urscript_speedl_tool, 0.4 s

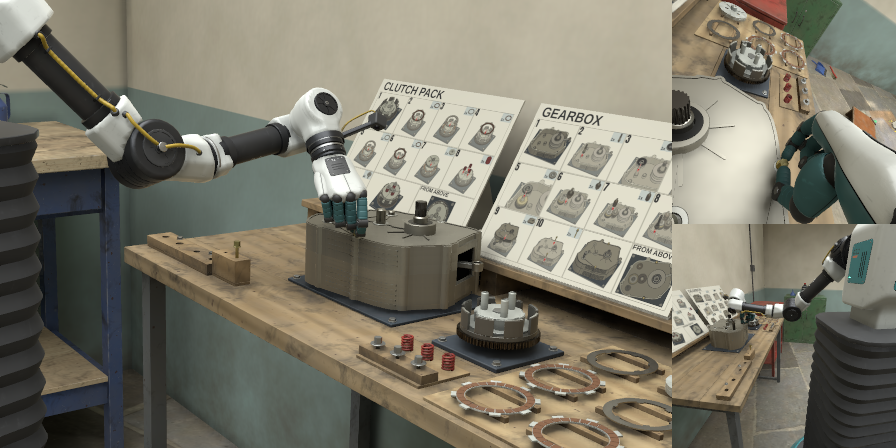R 46 415 1652, 15 99 4, 27 0 -96, 1, tips 16 35 106, 18 57 109, 7 45 63, -10 42 56, -22 42 51. Base. Camera 534, 1 23 97, 100 -3 0

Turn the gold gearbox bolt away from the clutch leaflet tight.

speedl(in_tool([0.000, 0.001, 0.003, 0.19, -0.14, -1.50]), a=5)
rq_move(234)
set_thumb([-0.005, -0.033, 0.015])
set_index([-0.005, 0.033, 0.015])
set_middle([0.000, 0.000, 0.000])
set_ring([0.000, 0.000, 0.000])
set_little([0.000, 0.000, 0.000])
set_base([0.000, 0.000, 0.000])
